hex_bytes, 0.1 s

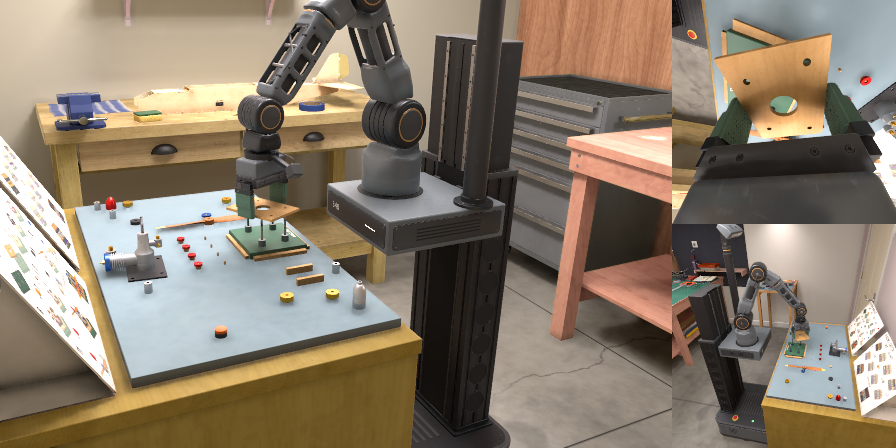R -142 429 1270, 0 100 0, -57 0 -82, 89. Base. Camera 550, 1 34 94, 100 -2 0

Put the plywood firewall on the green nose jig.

7327DA7F68008019A228B800800800
